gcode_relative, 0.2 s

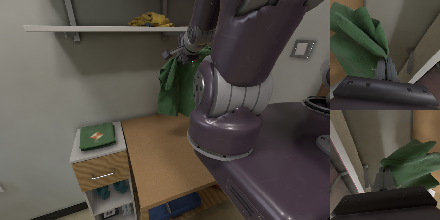R 443 -77 1246, 92 2 -39, -39 -2 -92, 4. L 448 99 1229, 89 -16 -42, 44 10 89, 7. Base. Camera -142 380 1322, 84 -30 -46, -34 -94 0

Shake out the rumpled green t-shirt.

T1 G91 G1 X0.7 Y-0.9 Z-1.5 A0.1 B0.2 C-0.8 S0.0
T2 G91 G1 X-0.1 Y4.8 Z11.9 A5.2 B-2.2 C3.9 S5.4
